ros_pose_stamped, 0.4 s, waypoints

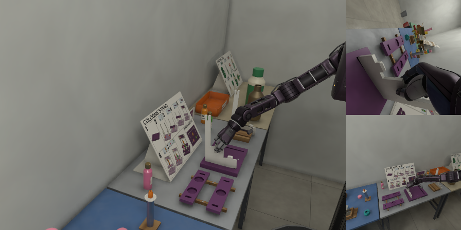R 537 172 102, 51 3 -86, -2 100 3, 4, tips 13 31 104, 20 47 106, 5 47 105, -9 35 47, -18 35 43. Base. Camera 267 1355 816, 36 -83 -42, -91 -41 4
pose: {position: {x: 0.5371, y: 0.1716, z: 0.1019}, orientation: {x: -0.006, y: 0.965, z: 0.016, w: 0.263}}
gripper: {position: 0.0040}
thumb: {thumb_x: 0.0130, thumb_y: 0.0307, thumb_z: 0.1044}
index: {index_x: 0.0199, index_y: 0.0472, index_z: 0.1057}
middle: {middle_x: 0.0052, middle_y: 0.0473, middle_z: 0.1051}
ring: {ring_x: -0.0085, ring_y: 0.0352, ring_z: 0.0469}
little: {little_x: -0.0183, little_y: 0.0349, little_z: 0.0430}
base: {forward: 0.0000, left: 0.0000, turn_left: 0.000}

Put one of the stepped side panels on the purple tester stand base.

pose: {position: {x: 0.5325, y: 0.1715, z: 0.0926}, orientation: {x: -0.008, y: 0.954, z: 0.014, w: 0.300}}
gripper: {position: 0.0000}
thumb: {thumb_x: 0.0137, thumb_y: 0.0396, thumb_z: 0.1018}
index: {index_x: 0.0190, index_y: 0.0425, index_z: 0.1041}
middle: {middle_x: 0.0054, middle_y: 0.0435, middle_z: 0.1033}
ring: {ring_x: -0.0089, ring_y: 0.0346, ring_z: 0.0475}
little: {little_x: -0.0178, little_y: 0.0345, little_z: 0.0430}
base: {forward: 0.0001, left: 0.0002, turn_left: 0.000}
